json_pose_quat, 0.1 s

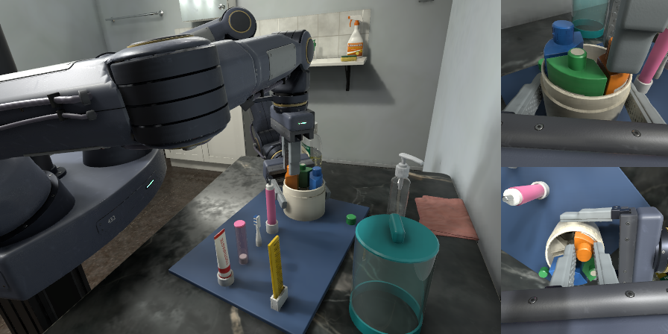R 486 100 111, 0 0 -100, -43 90 0, 21. L 514 92 42, 42 -87 -26, -90 -43 0, 89. Base. Camera 526 -466 365, -20 89 -41, 98 18 -8
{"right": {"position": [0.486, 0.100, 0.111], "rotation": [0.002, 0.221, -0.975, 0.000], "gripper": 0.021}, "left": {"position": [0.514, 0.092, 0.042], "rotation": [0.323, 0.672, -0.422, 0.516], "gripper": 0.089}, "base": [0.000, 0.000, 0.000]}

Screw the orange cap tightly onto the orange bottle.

{"right": {"rotation": [0.001, 0.221, -0.975, -0.003], "gripper": 0.009}, "left": {"position": [0.514, 0.092, 0.043], "rotation": [0.324, 0.672, -0.422, 0.516], "gripper": 0.081}}
